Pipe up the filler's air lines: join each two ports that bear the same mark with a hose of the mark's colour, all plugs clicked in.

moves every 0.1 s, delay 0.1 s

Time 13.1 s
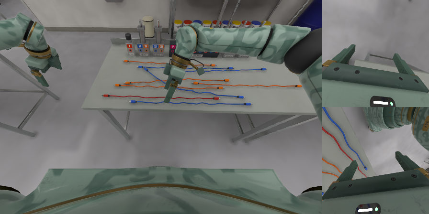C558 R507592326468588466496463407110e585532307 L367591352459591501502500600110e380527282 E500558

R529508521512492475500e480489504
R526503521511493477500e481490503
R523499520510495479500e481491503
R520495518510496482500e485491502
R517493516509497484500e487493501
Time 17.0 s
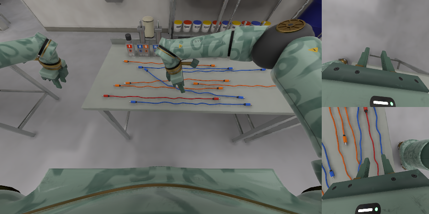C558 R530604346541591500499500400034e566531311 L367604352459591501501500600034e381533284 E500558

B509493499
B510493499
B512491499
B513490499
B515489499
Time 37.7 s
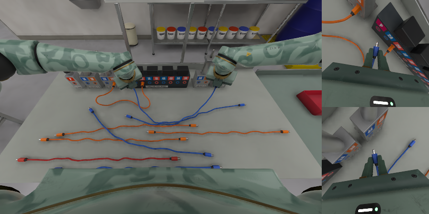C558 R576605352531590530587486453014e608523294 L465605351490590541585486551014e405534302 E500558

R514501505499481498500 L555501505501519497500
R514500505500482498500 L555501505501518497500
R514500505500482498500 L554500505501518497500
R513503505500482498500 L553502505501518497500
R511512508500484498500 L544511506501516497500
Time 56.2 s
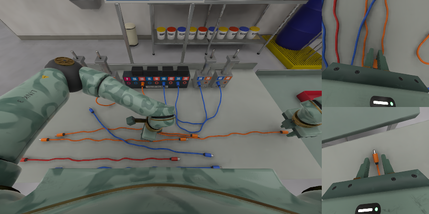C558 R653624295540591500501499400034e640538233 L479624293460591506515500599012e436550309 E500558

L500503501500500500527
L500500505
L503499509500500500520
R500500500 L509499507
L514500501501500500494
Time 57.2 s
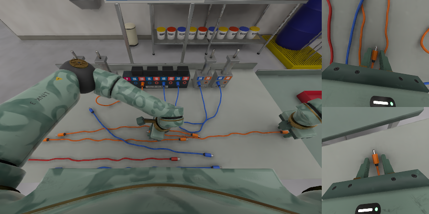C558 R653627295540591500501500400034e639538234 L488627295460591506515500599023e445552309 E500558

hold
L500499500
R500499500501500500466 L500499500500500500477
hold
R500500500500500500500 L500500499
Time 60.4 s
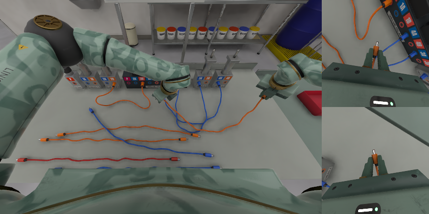C558 R629606335537591519569487429014e634533260 L500605334478591535573491568014e445530311 E500558

R475498519499482498500 L512498518502516497500
R475499517499482498500 L512500516502516497500
R474500516498481498500 L512501515501517498500
R473501515498481498500 L512501514501517498500
R473501515499482497500e490494517 L513500514501516497500
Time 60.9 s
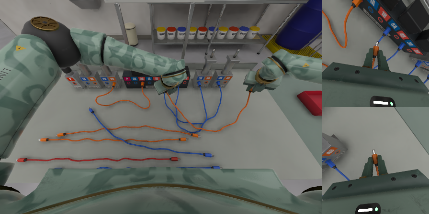C558 R616605345533590528588482455014e631532269 L506605344494590542589486543014e443531311 E500558

R474501515500482497500e490493516 L513500514501516497500
R474500515500481497500 L513501514501516497500
R474504514500482498500 L512504513501516497500
R478511515500484498500 L510512514501515497500
R483519515500486498500 L508520514500513498500
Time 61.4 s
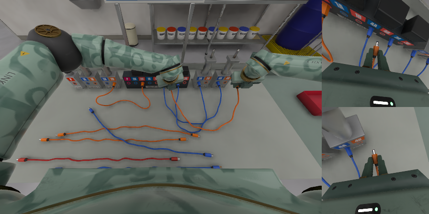C558 R602607353527589537596476487014e625531277 L513606352510590543597481515014e441534311 E500558

R490522512500490499500 L505522511500508498500
R497519508500495499500 L502518507500504499500
R500510503500498500500 L500510502
Le499506499
hold
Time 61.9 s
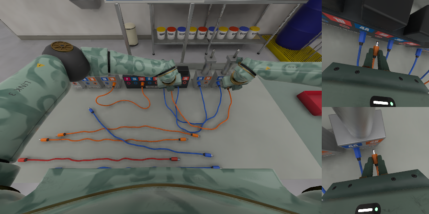C558 R598616359523588541597474502014e621535283 L515616357518589541598479502014e442542310 E500558

hold
R500500504 L500500505501501500500
R500500508500499500500 L499500509501502500500
R499499511 L499499512
R499499511 L500499512
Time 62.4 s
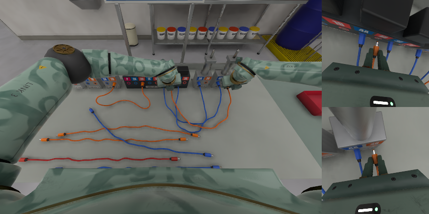C558 R598616361522589541597474502014e621535284 L515616359518589542598479501014e442543310 E500558

R500499512501500500500 L500499512501500500500
R499499513503499500500 L500499513502500500500
R499499516504499500500 L500499516504499500500
R499499517504499500500 L500499518
R499499516504498500500 L500499517504500499500
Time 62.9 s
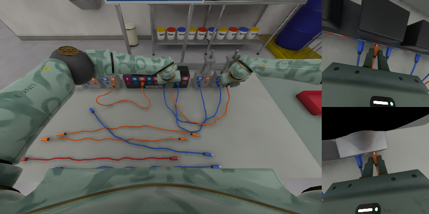C558 R598617366523588541597474502014e618536288 L515616364518589542598480501014e444544311 E500558

hold
R499498508502499500500 L500499509503500499500
R499498504501499500500 L500499505502500499500
R499498500500500500500 L500499501501500499500
R499499497 L500499498500500500500
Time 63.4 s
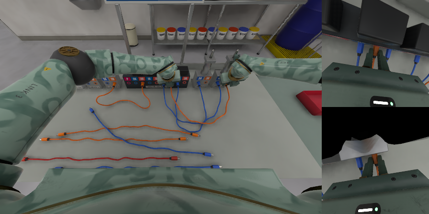C558 R598616366523588541597474502014e618536288 L515616365518589542598480501014e444544311 E500558

R499499497500500500500
L500499498500500500500
hold
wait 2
R500499499500500500500
hold
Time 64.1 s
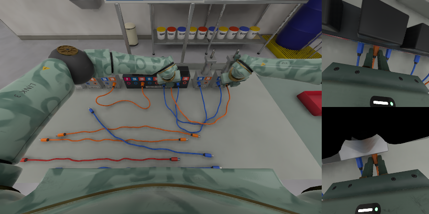C558 R598616365523588541597474502014e618536286 L515616364518589542598479501014e444544310 E500558

L500499498
hold
R500499498500500500520 L500499498499501500520
hold
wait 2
L499499499
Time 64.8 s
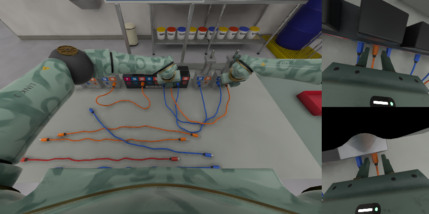C558 R598616365523588541597474502034e618536286 L515616363519589541598479500034e444544310 E500558

R498493495 L498493495
R496484487 L497485489
R495478478500504501500 L491479483500497500500
R496477471500510501500 L485478480500494501500
R500483469500515502500 L481484482500492502500
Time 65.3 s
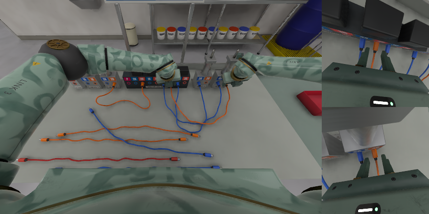C558 R597611360523588541597475500034e621533283 L513611359518589541598479501034e440540311 E500558

R503492471500518503500 L480492486500491503500
R505498473500519503500 L480498489499490503500
R505499474500519502500 L480499491499490503500
R504498473500519502500 L479500492499490503500
R505498473500520503500 L478499494499490503500
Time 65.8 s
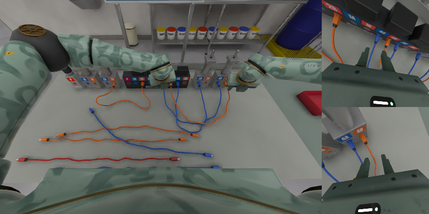C558 R598607346530589533593479470034e626530277 L503606352508590543597483517034e434533311 E500558

R505499473501520503500 L479499495499490502500
R505499474501520502500 L480500496499490502500
R504499474501519502500 L480501497499489503500
R504499474502519502500 L480501498499489503500
R504499474502519502500 L481500498499490502500
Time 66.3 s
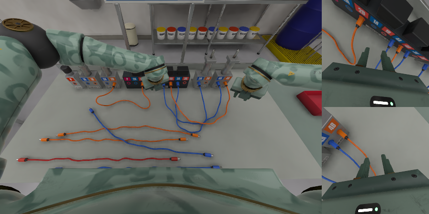C558 R600606333536590524580484442034e629531271 L493606350498591542593487533034e430531310 E500558

R505499473502520502500 L480500499499490502500
R504499473502520502500 L479501499499490502500
R504499474502519501500 L480501499499490503500
R504499474502519501500 L480501498499490503500
R504499473502519501500 L480500498499490502500
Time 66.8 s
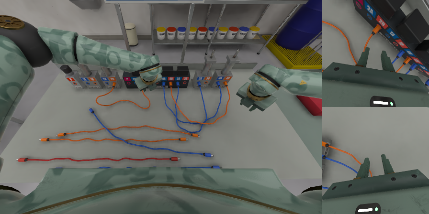C558 R603606318539591514552490415034e633532265 L482607349485591539585492552034e427529310 E500558

R504500473502519501500 L479500498498490502500
R504500473503519501500 L480501499498490502500e491501498
R504502474503520500500 L480501499498490502500e494503499
R504503474502520500500 L480501498499489502500
R503504474502519500500 L480501498499490502500
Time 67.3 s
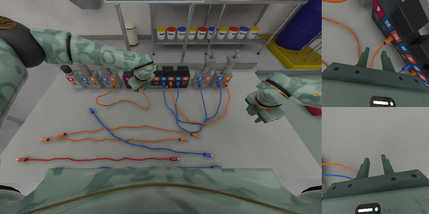C558 R605606304540591504520496402034e636534257 L472608349475591532574496567034e423529309 E500558

R503504475502517500500 L482501498498491502500
R503504480502514500500 L485500499498493501500
R502503486502510499500 L490499499499495501500
R501502492501505499500 L495500499500497501500
L498500499
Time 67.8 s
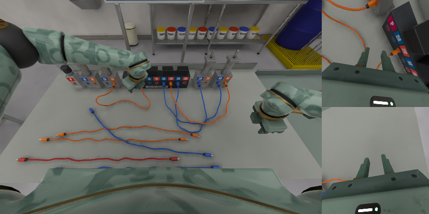C558 R607608293541591497492500400034e637536251 L463608348469591526564500577034e420529308 E500558

hold
L500499500
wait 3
R500500501 L500499500
hold
hold
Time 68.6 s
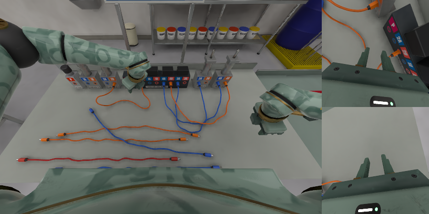C558 R607609293541591496490500400034e637536251 L463608348468591526563500578034e420529308 E500558

hold
R500499499 B500501500
B498506500
B493515500
B488524500
R497498498500500500500 B485531500
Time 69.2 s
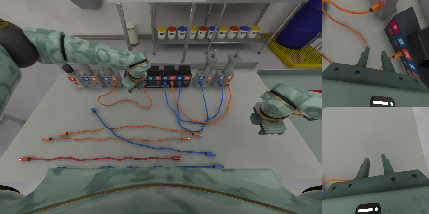C558 R606609293541591496490500400034e638536251 L462608348468591525563501578034e420529308 E500558

B482537500
B479543500
B477547499
R499498499 B477549499
B477549499
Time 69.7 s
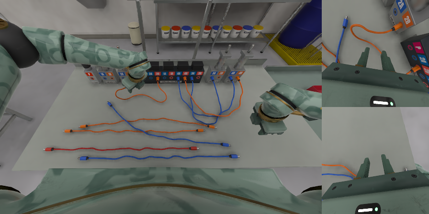C558 R607609293541591496490500400034e640536252 L463608348468591526563500578034e422529309 E500558

B477548500
B479544500
B481538500
B484532499
B488525500
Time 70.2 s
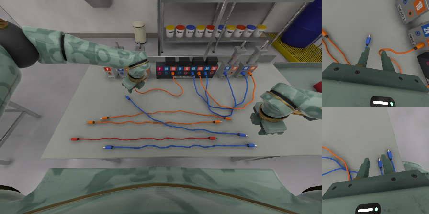C558 R607609293541591496490500400034e640536252 L463608348468591526563500578034e422529309 E500558

B492517500
B496508500
hold
hold
hold
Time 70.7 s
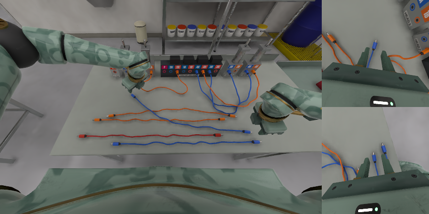C558 R607609293541591496490500400034e638536251 L463608348468591526563500578034e420529308 E500558

hold
R499509501 L496509501500502500500
R499520504500501500500 L494520504500504500500
R499532507500502500500 L491533506500506500500
R498537508500502500500 L489539506500507499500
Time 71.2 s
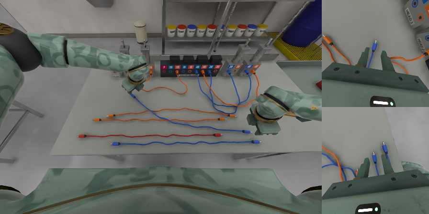C558 R607613294541591496490500401034e637537253 L461612349469591526565500576034e419531308 E500558

R498533504 L492534503
R499524501501501500500 L497524501
R500513499 L500512499
L500504499
hold
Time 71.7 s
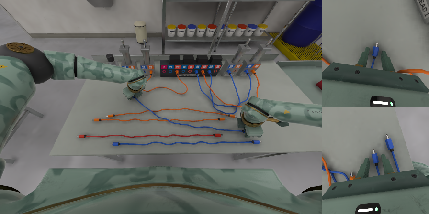C558 R606628296541591495487500401034e634541261 L458627351471591528570500572034e419541308 E500558

hold
R500499500500500500466 L500499500500501500466
hold
hold
hold
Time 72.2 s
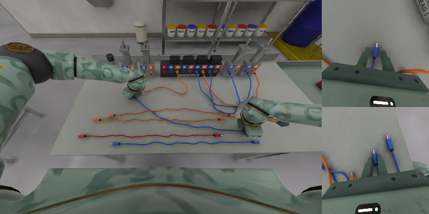C558 R606627296541591495487500401014e634541261 L458627351471591528570500571034e419541308 E500558

hold
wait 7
R501500499
hold
R500499499
hold
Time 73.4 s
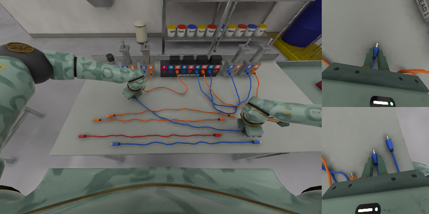C558 R606628296541591495487500401014e634541260 L458627351471591528570500571014e419541308 E500558

hold
R500491500 L500491499
R499482502500498500500 L500482500
R493475513500494500500 L499476504500502500500
R488473526500490500500 L497475509500505500500
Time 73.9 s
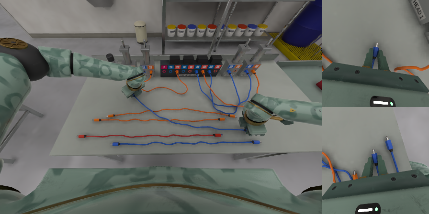C558 R606624296541591495488500401014e635540259 L458624351471591528570500571014e418538307 E500558

R483478538500485500500 L496479513500507500500
R480484545500482500500 L495484516500508500500
R478488548500481500500 L495487517500508500500
R478488547500482500500 L496488516500508500500
R478488547501482501500e481490529 L496488516500508500500
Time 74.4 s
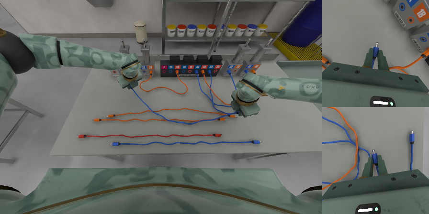C558 R596613318540591507518499402014e629537272 L456613358475591532579500561014e415532307 E500558

R479488547501481501500e481491526 L496488516500508500500
R479488546501481500500 L495488516501508500500
R477489545500481500500 L495489515500508500500
R476490542500481500500 L494490513500508500500
R475492538501481501500 L495492512500509499500
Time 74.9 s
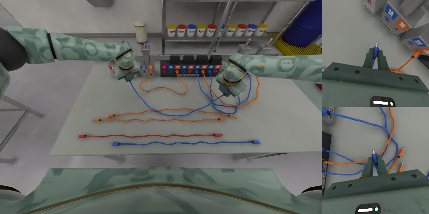C558 R585607342536591520550499413014e618533286 L454607367480592535587500549014e413529306 E500558

R474494533501481501500 L495494511501509500500
R473496529501482500500 L495496509500508500500
R471498525500482500500 L494498508500508500500
R471499522500481501500 L493499507500508500500
R470500520500481501500 L494500505500508500500
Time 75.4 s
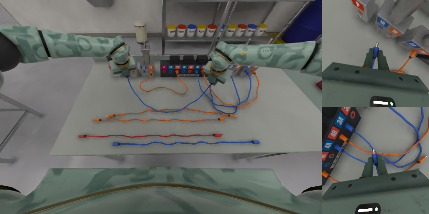C558 R570605358527591531576499435014e608532295 L451606372486591538594500535014e411529305 E500558

R470500520501481500500 L494500505500509500500
R470501519501482500500 L494501505500509500500
R470501519500482501500 L494501505500508499500
R469501519500481501500 L494500505500508499500
R469500518501481501500 L494500505500508500500
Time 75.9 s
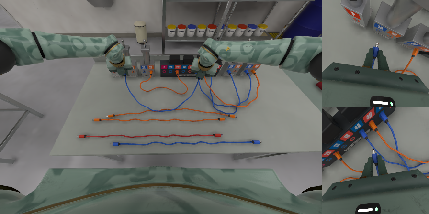C558 R556606368516591537592500461014e599534301 L448606375492592539598500521014e407530303 E500558

R469501518501481500500 L494501505500508500500
R470503518500482500500 L494504506500508500500
R475511518500484500500 L495512507500508500500
R481519517501486501500 L496520509500507500500
R490522513501490501500 L499522508500504500500
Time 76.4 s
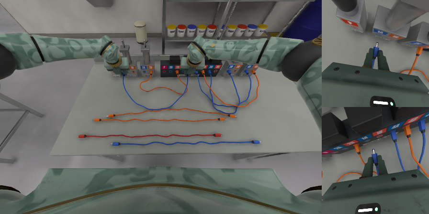C558 R541608378504591540600500492014e588537306 L445608378498592540600500506014e406533303 E500558

R497519508500495500500 L500518506501502500500
R500511503500498500500 L500510503
hold
L500499500500500500500
hold
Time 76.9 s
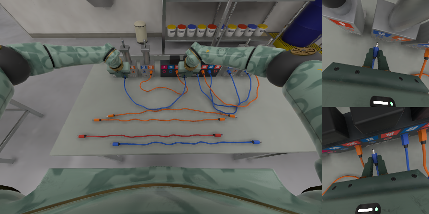C558 R538616382499591541600500502014e583543307 L444616381499591541600500502014e408538304 E500558

hold
R500500503500499500500 L501499502
R501500507 L501498505
R500500510500499500500 L501499508499501500500
R500500511501499500500 L501499510
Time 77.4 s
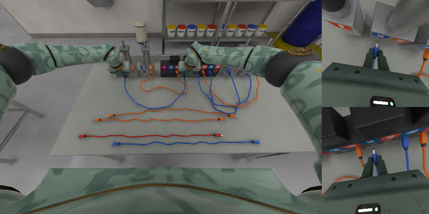C558 R538616384499591541600500503014e582544307 L445616383499592540600500502014e409538304 E500558

R500500511 L500499510500500500500
R500499511 L500499510501500500500
R500499511501500500500 L500499512502500500500
R499499515503500500500 L501499515503500500500
R499499516504500500500 L501499516504500500500
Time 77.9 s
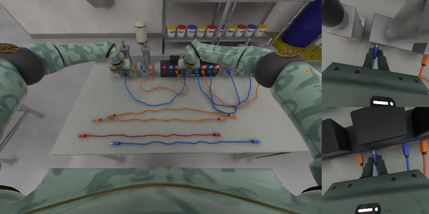C558 R538616389499591541600500504014e577545309 L444616388499592540600500502014e414541307 E500558

R499499518505499500500 L501499517505501500500
L501499517
hold
R499499509503499501500 L501499509503501499500
R499499505502499501500 L501499505502501499500
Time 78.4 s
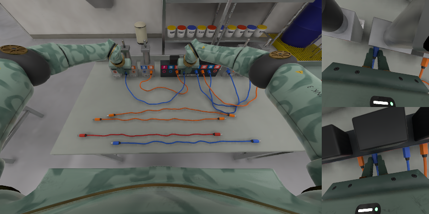C558 R538616392499591541600500503014e574547310 L444616390499591540600500502014e416542308 E500558

R499499501501499500500 L501499501501501500500
R500499498500499500500 L501499498500500500500
hold
hold
hold
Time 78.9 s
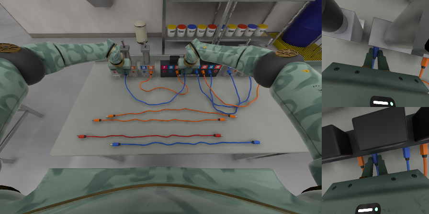C558 R538616390498591541600500504014e576545308 L444616388499592540600500502014e414540306 E500558

hold
R499499498
R499499497 L501499498
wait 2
R500498499500500500500
hold
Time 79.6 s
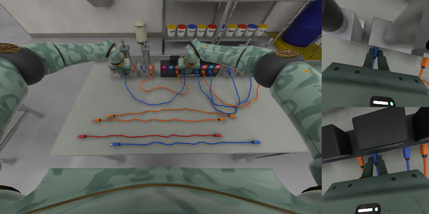C558 R538616390498591541600500504014e577545308 L444616388499591540600500502014e414540306 E500558

hold
hold
R500499498500500500520 L501499498499501500520
hold
L500498498
